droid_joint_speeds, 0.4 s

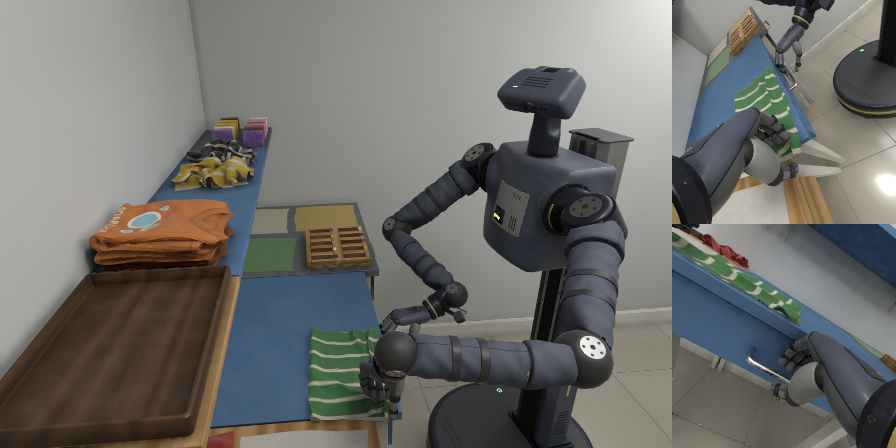R joints 49 17 -108 110 -20 -97 116, 427 13 730, 45 11 -89, 89 -13 44, 24, tips 15 27 124, 21 67 125, 4 64 125, -13 68 122, -28 70 109. L joints 55 48 -49 74 97 -89 -79, 544 303 843, 2 7 -100, 11 99 7, 40, tips 15 -19 124, 21 -74 125, 4 -74 126, -12 -75 122, -28 -77 109. Torso joints 644. Base. Camera 795 971 1556, -20 -89 -41, -97 23 -2

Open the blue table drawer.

[-0.06, -0.05, -0.12, -0.09, -0.28, -0.11, 0.06, 0.71, 0.000, 0.000, 0.000, 0.000, 0.000, 0.000, 0.000, 0.003, 0.000, 0.000, 0.000, 0.000, 0.000, 0.000, 0.000, -0.01, 0.01, 0.00, 0.02, 0.00, 0.00, 0.01, 0.59, 0.000, 0.000, 0.000, 0.000, 0.000, 0.000, 0.000, 0.000, 0.000, 0.000, 0.000, 0.000, 0.000, 0.000, 0.000, 0.000, 0.001, 0.000, 0.000]
